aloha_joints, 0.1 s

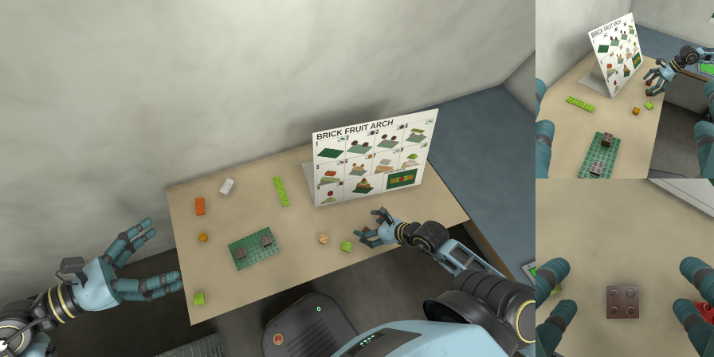R joints -60 29 25 136 -139 49 -99, 293 -341 837, 52 12 -85, 22 -98 0, 80, tips 19 -48 131, 19 48 131, -19 48 131, -19 -48 131. L joints 34 53 -6 102 -52 85 -130, 449 194 1213, 3 -96 -27, -98 -9 20, 112, tips 19 66 131, 19 -66 131, -19 -66 131, -19 66 131. Torso joints 746. Base. Camera 256 61 1708, 39 -22 -89, -54 -84 -3
[0.591, 0.916, -0.104, 1.775, -0.912, 1.489, -2.262, 1.00, 0.019, 0.066, 0.131, 0.019, -0.066, 0.131, -0.019, -0.066, 0.131, -0.019, 0.066, 0.131, -1.046, 0.509, 0.430, 2.378, -2.428, 0.855, -1.721, 0.72, 0.019, -0.048, 0.131, 0.019, 0.048, 0.131, -0.019, 0.048, 0.131, -0.019, -0.048, 0.131, 0.746, 0.000, 0.000, 0.000]

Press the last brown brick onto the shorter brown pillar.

[0.589, 0.916, -0.104, 1.775, -0.912, 1.489, -2.263, 1.00, 0.019, 0.066, 0.131, 0.019, -0.066, 0.131, -0.019, -0.066, 0.131, -0.019, 0.066, 0.131, -1.053, 0.522, 0.428, 2.376, -2.431, 0.844, -1.709, 0.71, 0.019, -0.048, 0.132, 0.019, 0.048, 0.131, -0.019, 0.047, 0.131, -0.019, -0.048, 0.131, 0.746, 0.000, 0.000, 0.000]
